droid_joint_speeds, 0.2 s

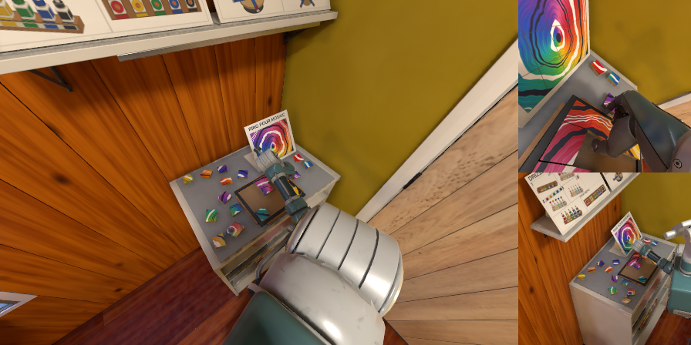R joints -2 25 28 95 -15 -98 78, 330 -561 897, -1 -2 -100, -33 -94 2, 35, tips 15 12 124, 14 81 125, 7 44 74, -10 41 64, -22 40 58. Torso joints 838. Base. Head -53 49. Camera 99 -68 1556, 39 -52 -76, -80 -60 0

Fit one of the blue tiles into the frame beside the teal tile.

[0.02, 0.04, 0.04, 0.11, 0.02, -0.13, -0.08, 0.63, 0.000, 0.000, 0.000, 0.000, 0.000, 0.000, 0.000, 0.000, 0.000, 0.000, 0.000, 0.000, -0.001, -0.001, 0.007, 0.000, 0.000, 0.000, 0.00, 0.00, 0.00]
